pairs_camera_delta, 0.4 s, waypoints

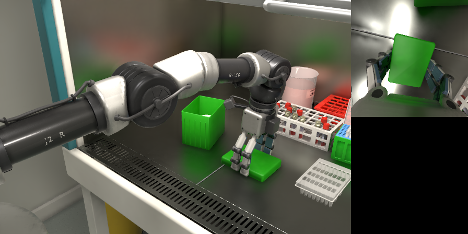R 200 111 957, -4 85 52, 68 -35 64, 94. Camera 562, -3 -89 -46

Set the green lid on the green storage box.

position x=-9 y=-84 z=-17 rotation rx=+2.2 ry=+22.2 rz=+11.7 grip=-10
